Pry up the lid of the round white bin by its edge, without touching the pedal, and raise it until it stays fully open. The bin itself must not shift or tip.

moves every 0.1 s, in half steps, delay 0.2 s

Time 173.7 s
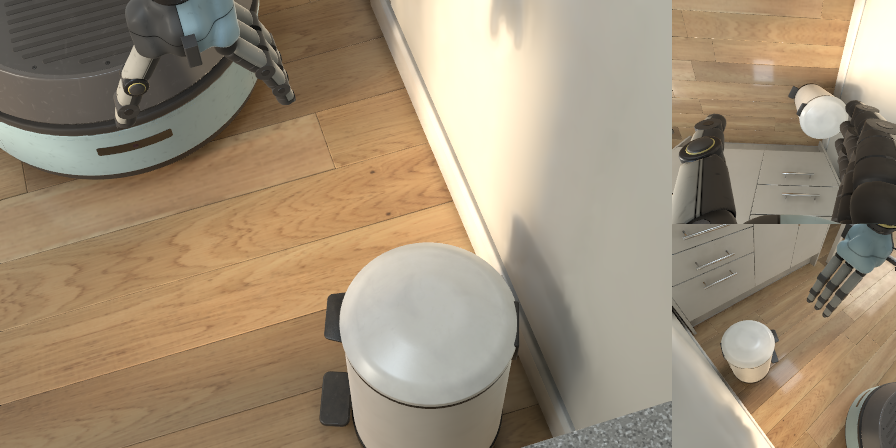C559 R446747442500600500596500528152t500408676i530590678m500590678r470590678e406602520

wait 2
Re514500507
Re521500511
Re523502513
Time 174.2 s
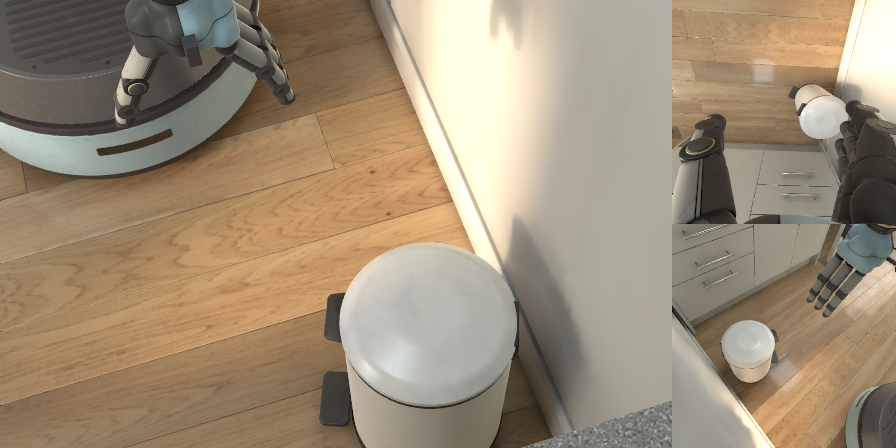C559 R446747442500600500596500528152t500408676i530590678m500590678r470590678e407602520

R500504498t500502500i500498500m500498500r500498500
R500520492500502494500t500505500i500495500m500495500r500495500
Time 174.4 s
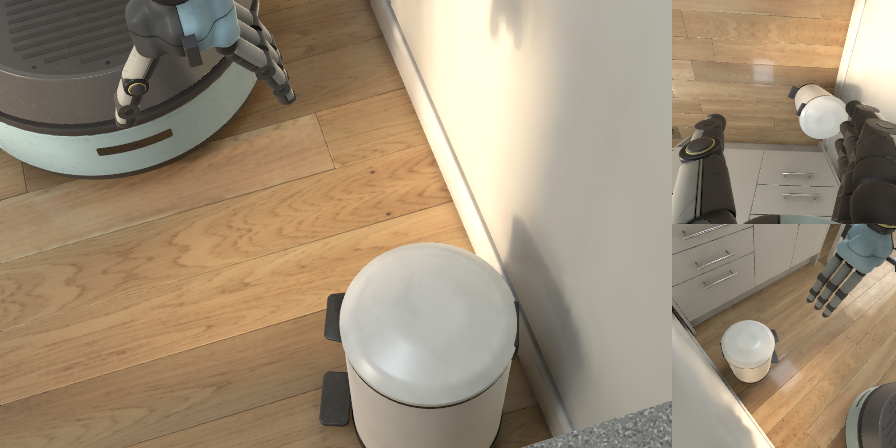C559 R447747442500600500596500528152t500408676i530590678m500590678r470590678e410602522

R503540486501504486500t500508500i500492500m500492500r500492500
R503560478503508480500t500510500i500490500m500490500r500490500
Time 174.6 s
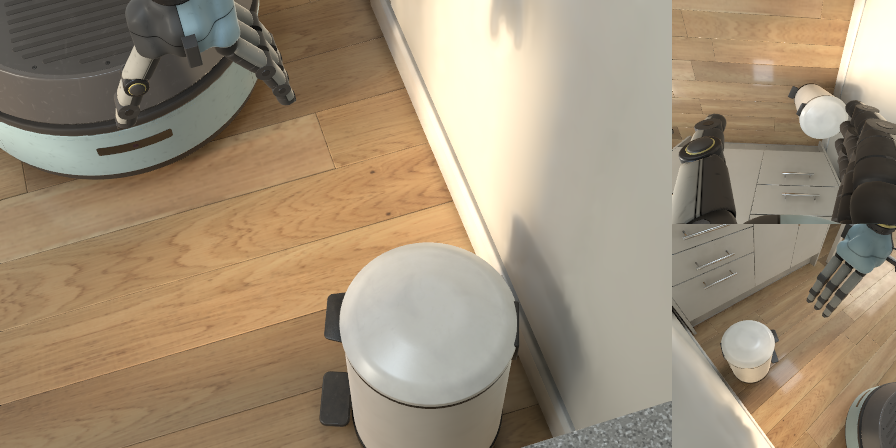C559 R447747442500600500596500528152t500409676i530589678m500589678r470589678e410603521

R507572474503508476500t500510499i500490499m500490499r500490499
R508578472501508474500t500509499i500490499m500490499r500490499
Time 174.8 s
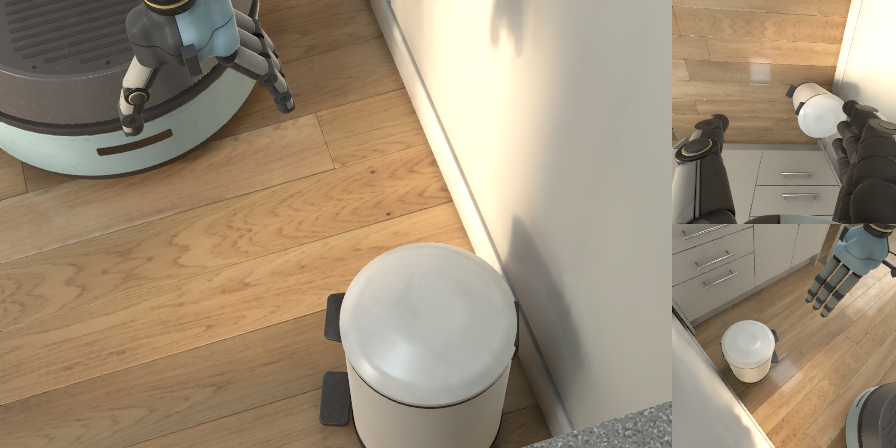C559 R447752440506600501596494526145t500414676i530583679m500583679r470583679e407606516

R505578474501510474500t500507500i500490500m500490500r500490500
R505578476501510474500t500506500i500489500m500489500r500489500
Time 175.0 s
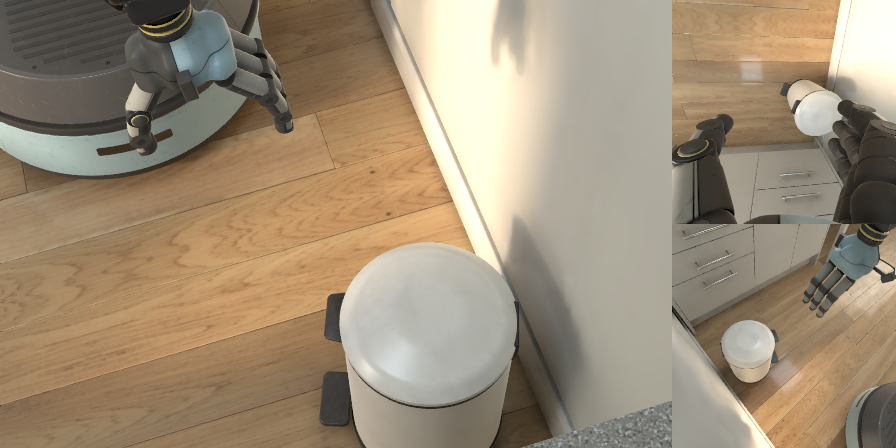C559 R448760437514599502596486523132t500421676i530576678m500576678r470576678e403610508

R505580474501508474500t500506500i500489500m500489500r500489500
R507582476501508474500t500507500i500489500m500489500r500489500
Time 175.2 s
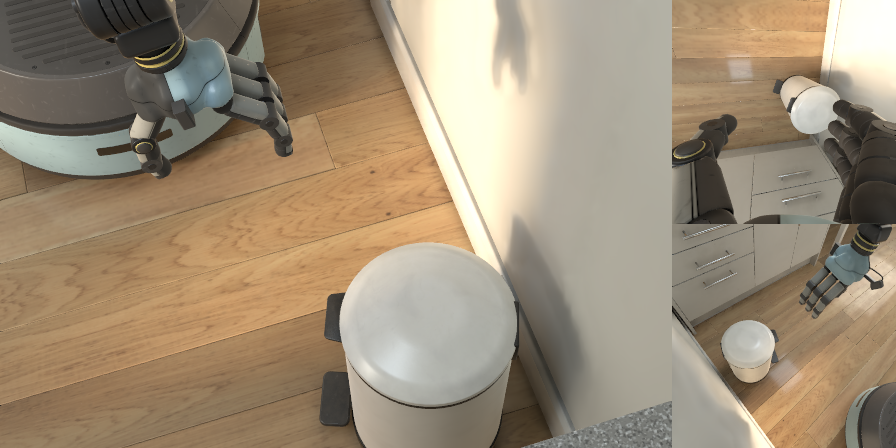C559 R449768435522597502595478520122t500424676i530570678m500570678r470570678e398616501

R509582476502510472500t500508499i500489500m500489500r500489500
R509580476502510472500t500509499i500489500m500489500r500489500
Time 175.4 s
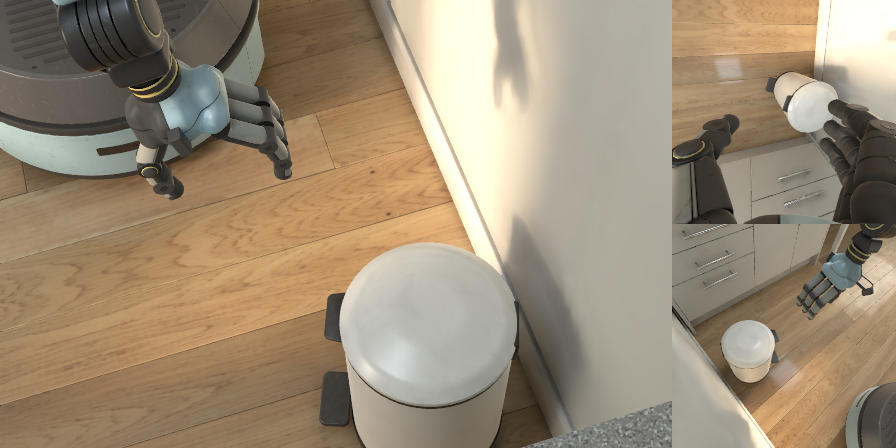C559 R450774433529596502594471518114t500427676i530565678m500565678r470565678e394619497

R507578476502510472500t500509500i500495500m500495500r500495500e410594431
R511580479501508474500t500510500i500496500m500496500r500496500e409602437
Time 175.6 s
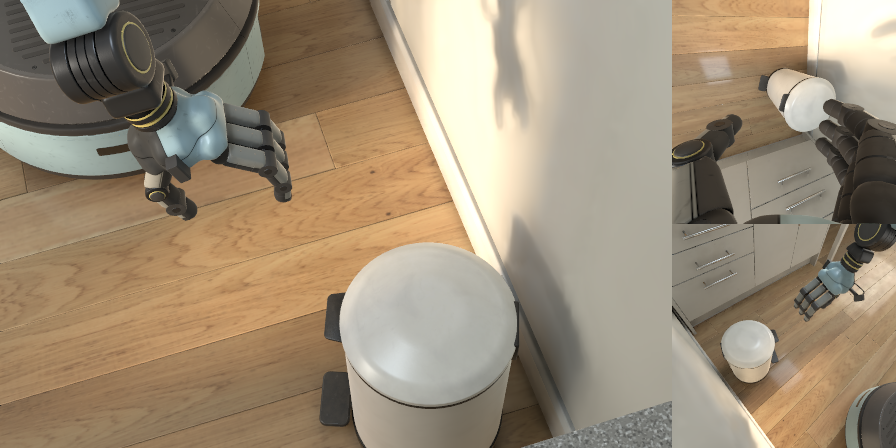C559 R451783431537593502592463514104t500431676i530558678m500558678r470558678e387627489

R513582479501510474500t500510500e405614441
R513580479501510474500t500502500i500497500m500497500r500497500e403622449
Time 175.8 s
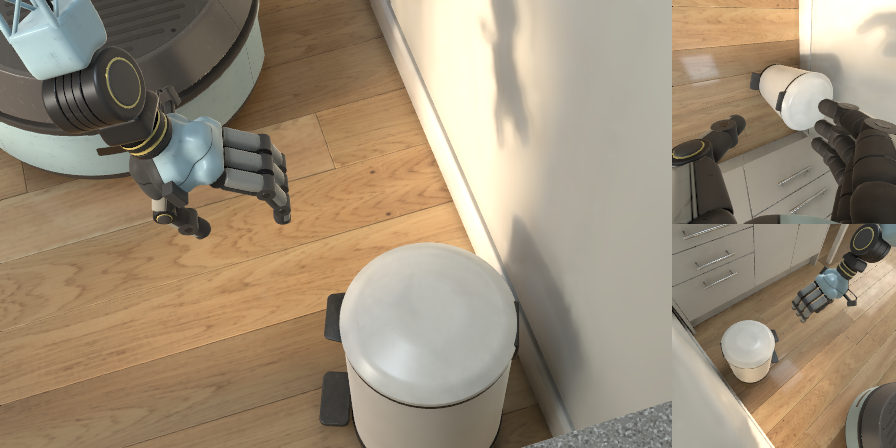C559 R452793428547588501588453510092t500437676i530553678m500553678r470553678e375642479

R515578481502510472500i500499500m500499500r500499500e408630457
R517578481502508472500t500501500e424632466
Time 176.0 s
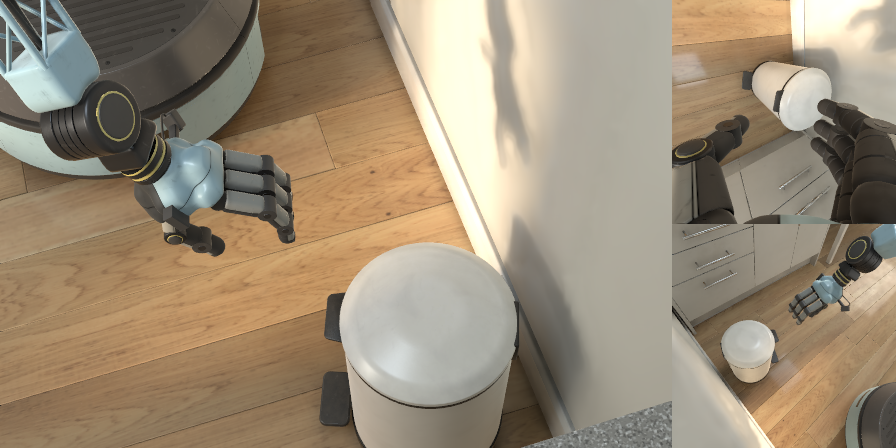C559 R454799426553585500585447508087t500442676i530552678m500552678r470552678e370648476

R519580481501508474500t500505500e435632474
R523578483501510474500t500505500e449632481
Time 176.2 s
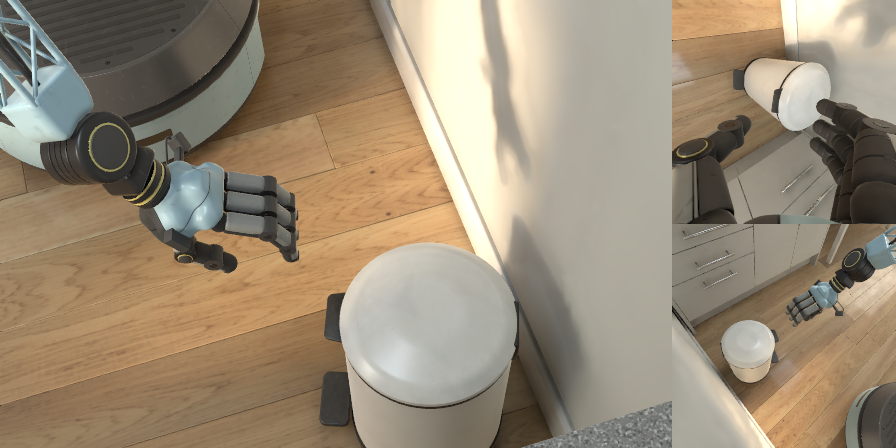C559 R456809423562578499578438504086t500442676i530551678m500551678r470551678e359667470

R525578483501510474500t500503500i500498500m500498500r500498500e459634488
R529576484501510474500t500513499i500493500m500493500r500493500e470628494
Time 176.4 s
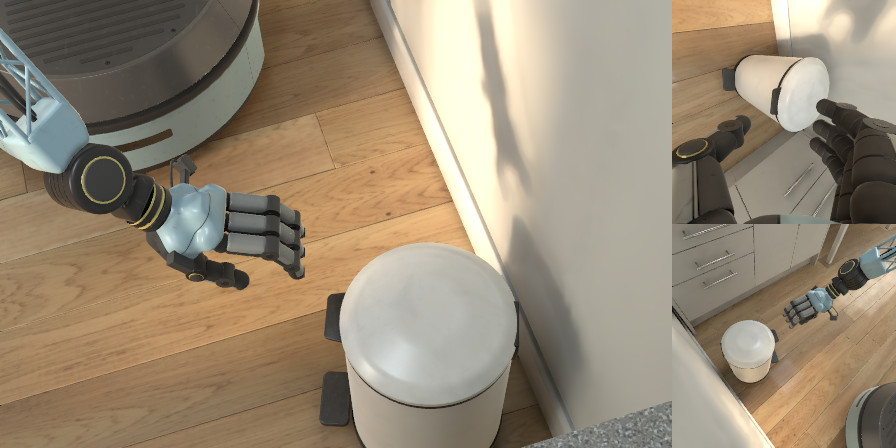C559 R458817421568573498573432501083t500444676i530551678m500551678r470551678e354679468

R533572486501508478500t500502500i500500501m500500501r500500501e484622499
R535560490501506482500i500502500m500502500r500502500e492606504
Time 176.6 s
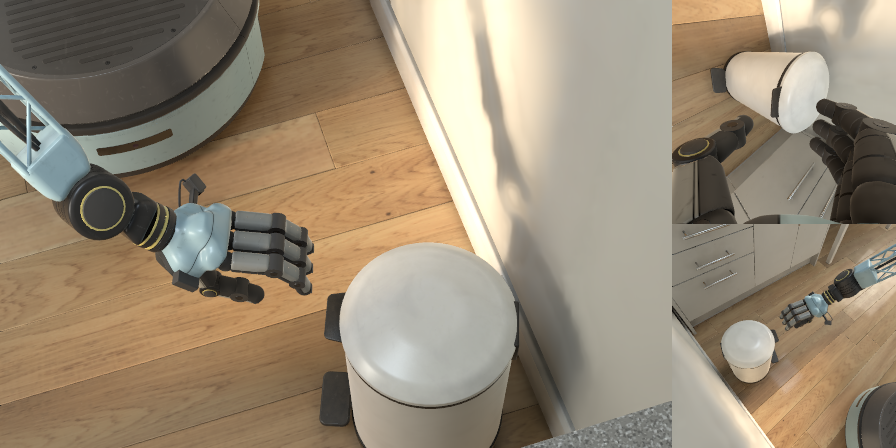C559 R461825419574567496567425498081t500446676i530550678m500550678r470550678e352692467

R532550494499504488500t500496500e494592506
R528534494498504492500
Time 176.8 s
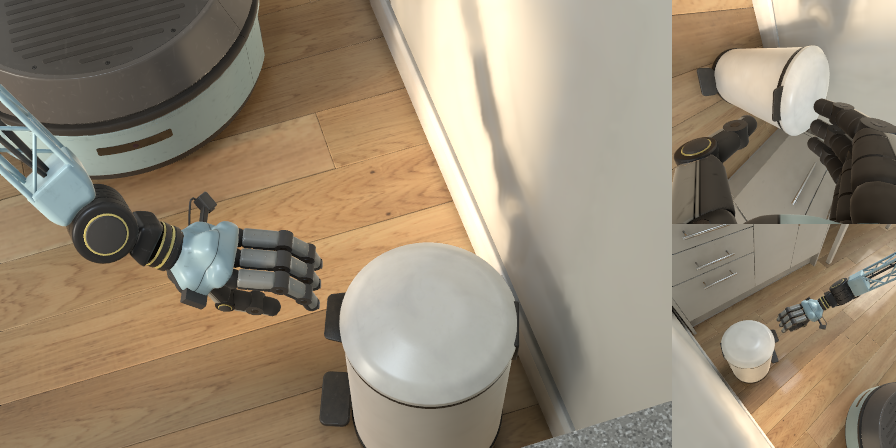C559 R464830418578562495562422496072t500451676i530547678m500547678r470547678e352698467

R524526497
R518514499
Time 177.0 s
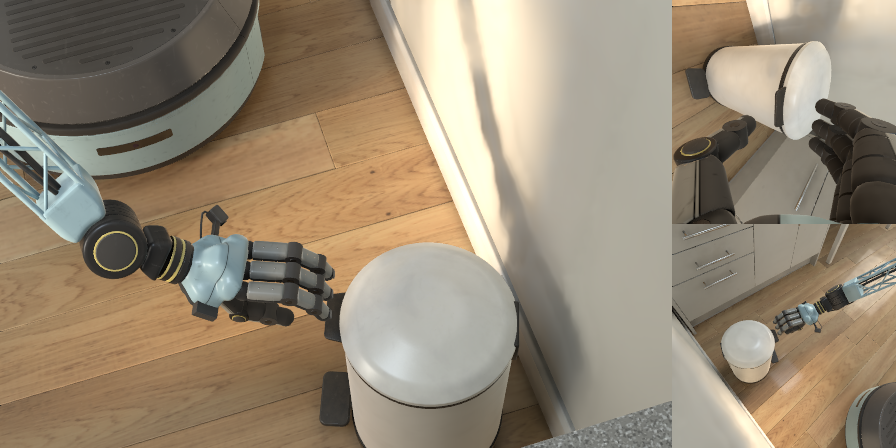C559 R468837417581558494558419496078t500449676i530550678m500550678r470550678e352710468

R510508499
R504502498
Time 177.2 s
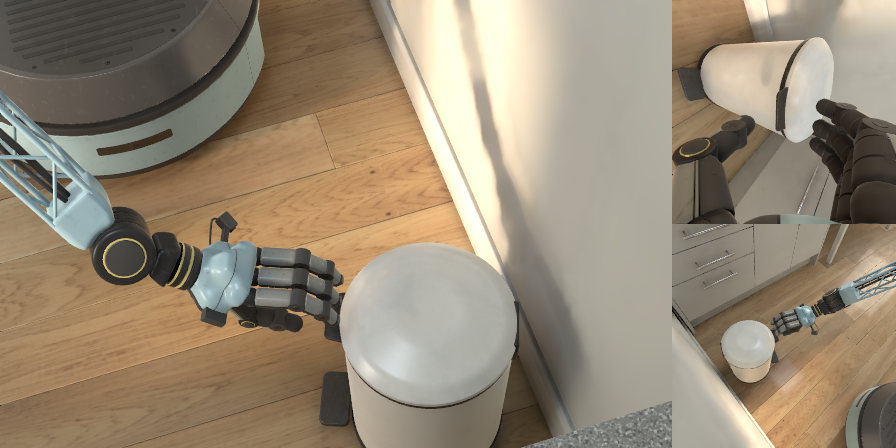C559 R470839417582557493557418495079t500448676i530551678m500551678r470551678e354713468

hold
hold
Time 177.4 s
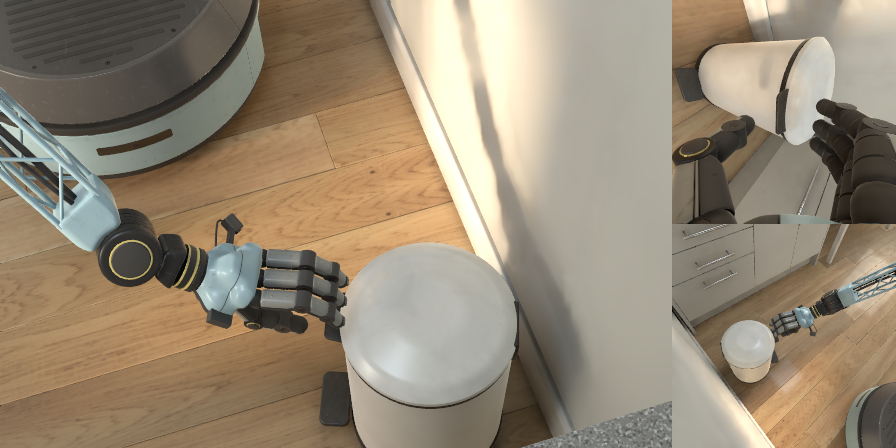C559 R471840417582557493557418495079t500448676i530551678m500551678r470551678e354713468

hold
R514502501
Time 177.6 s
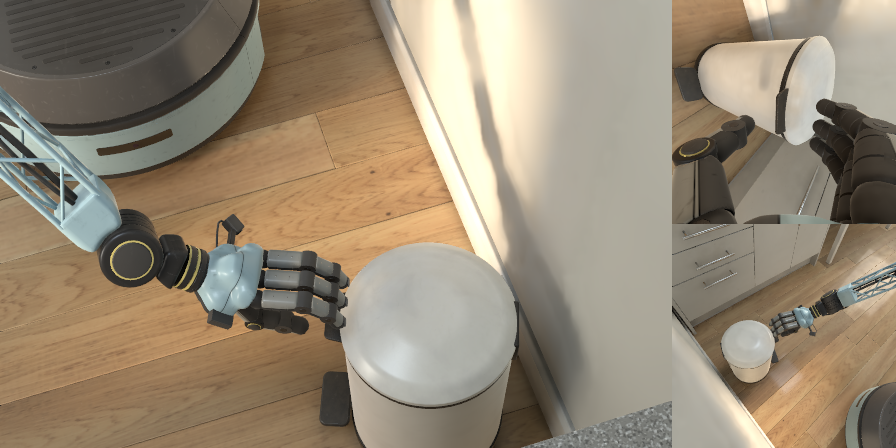C559 R471840417582557493557418495079t500448676i530551678m500551678r470551678e354713468

R528506502
R542508504
R544506502
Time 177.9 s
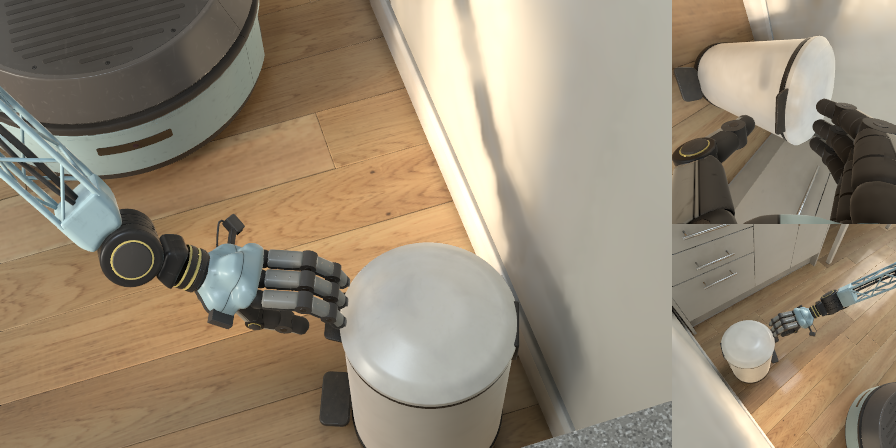C559 R472840417582557493557418495079t500448676i530551678m500551678r470551678e354714468

R536498502
R526490501
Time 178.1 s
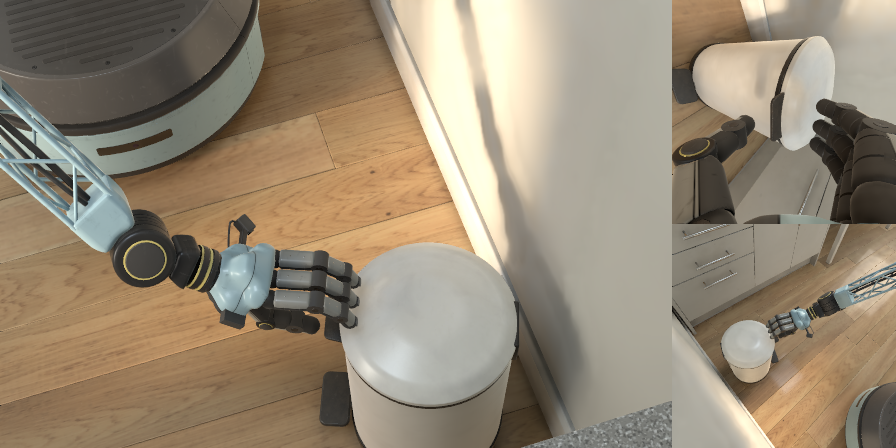C559 R478841417582557493557418495080t500448676i530551678m500551678r470551678e359716468

R512478499500502500500
R504472500
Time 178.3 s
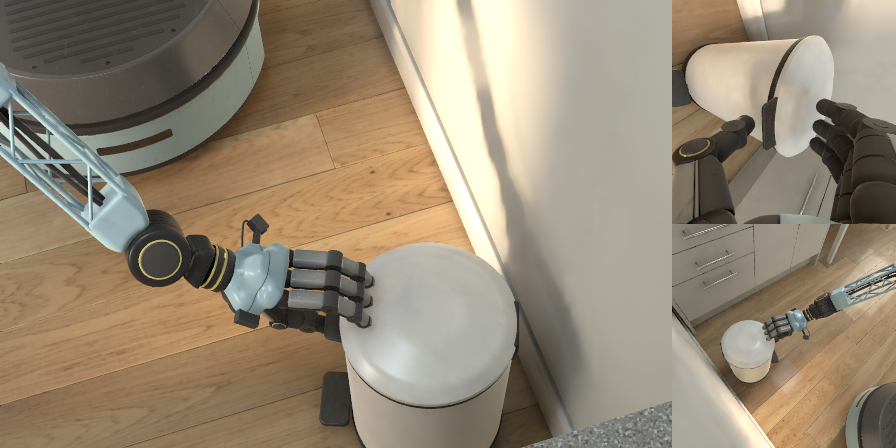C559 R481841418582557493557418495080t500448676i530551678m500551678r470551678e361715468

R500466500
R500464500
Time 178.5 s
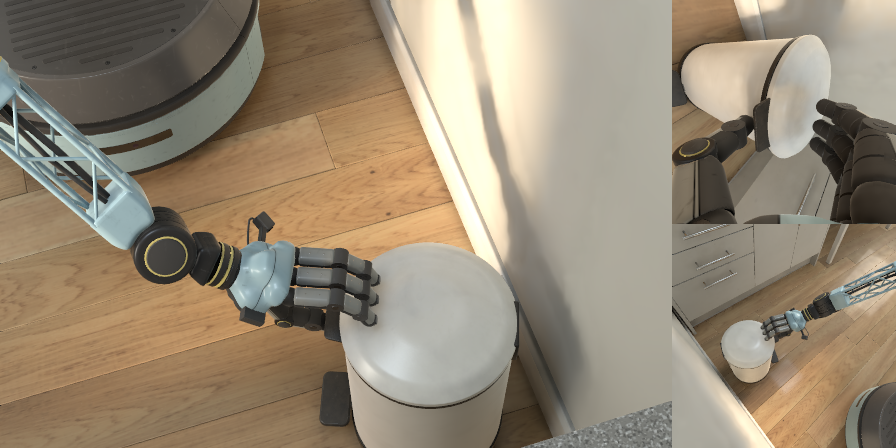C559 R482839417582557493557418495080t500448676i530551678m500551678r470551678e361715468

R502458498
R504452498
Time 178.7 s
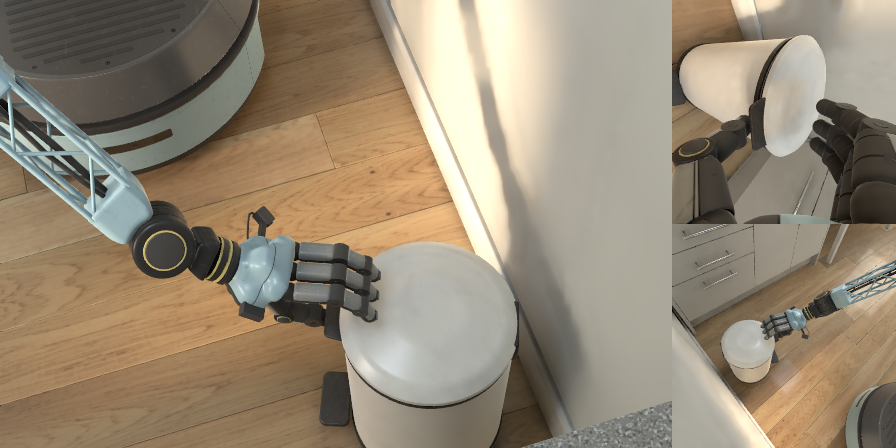C559 R482835417582557492557418495080t500447676i530551678m500551678r470551678e359710467

R508442500e502444496
R514430501
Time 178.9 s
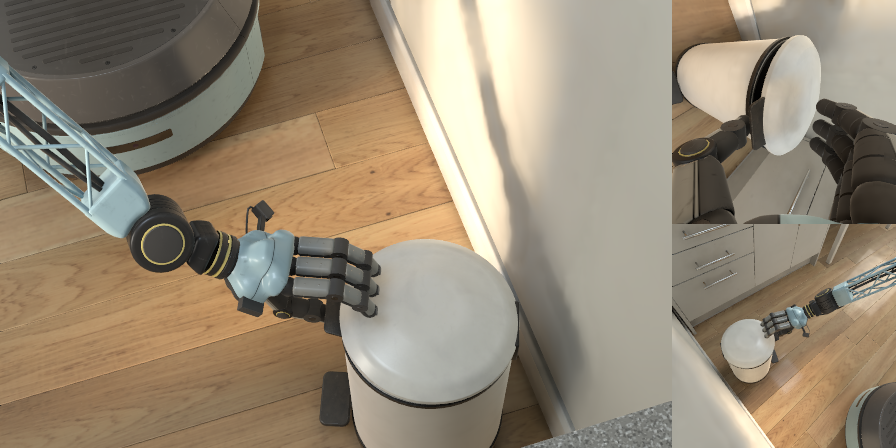C559 R482830417582557492557418495080t500447676i530551678m500551678r470551678e359707467

R524418499500498496500
R530408498500498494500
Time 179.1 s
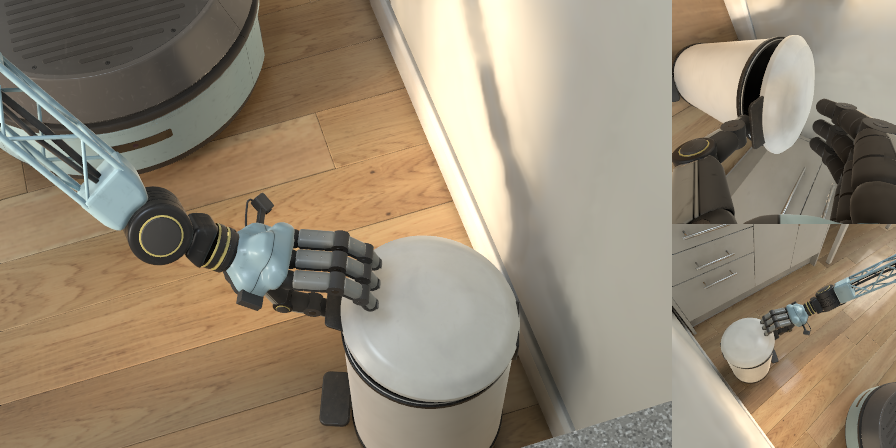C559 R483824417582557492557418495081t500447676i530551678m500551678r470551678e359700467

R536404498501500490500
R542400496499500486500t500502500
